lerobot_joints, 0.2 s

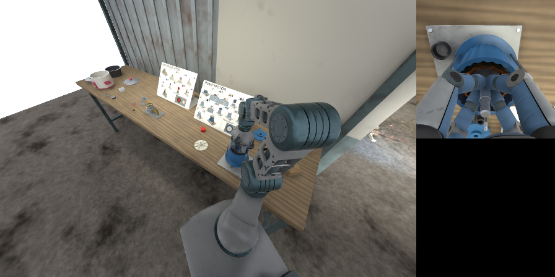R joints 54 -37 -14 140 2 52 -4, 378 -208 135, 2 -2 -100, 97 -25 3, 7, tips 0 -12 156, 11 0 157, 0 14 157, -15 0 157. Torso joints 582. Base. Camera 13 132 733, 62 -27 -74, -39 -92 0
{"j1.pos": 53.8, "j2.pos": -36.7, "j3.pos": -13.7, "j4.pos": 140.0, "j5.pos": 1.5, "j6.pos": 52.2, "j7.pos": -3.6, "grip.pos": 4, "thumb_x.pos": 0.0, "thumb_y.pos": -11.5, "thumb_z.pos": 156.3, "index_x.pos": 11.0, "index_y.pos": 0.0, "index_z.pos": 156.6, "middle_x.pos": 0.0, "middle_y.pos": 14.1, "middle_z.pos": 157.0, "ring_x.pos": -15.0, "ring_y.pos": 0.0, "ring_z.pos": 156.8, "t1.pos": 582.1, "forward.pos": 0.0, "left.pos": 0.0, "turn_left.pos": 0.0}

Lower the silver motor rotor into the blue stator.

{"j1.pos": 53.8, "j2.pos": -36.6, "j3.pos": -13.6, "j4.pos": 140.1, "j5.pos": 1.5, "j6.pos": 52.0, "j7.pos": -3.6, "grip.pos": 7, "thumb_x.pos": 0.0, "thumb_y.pos": -15.1, "thumb_z.pos": 156.5, "index_x.pos": 14.5, "index_y.pos": 0.0, "index_z.pos": 156.8, "middle_x.pos": 0.0, "middle_y.pos": 17.5, "middle_z.pos": 157.2, "ring_x.pos": -18.5, "ring_y.pos": 0.0, "ring_z.pos": 157.0, "t1.pos": 582.1, "forward.pos": 0.0, "left.pos": 0.0, "turn_left.pos": 0.0}
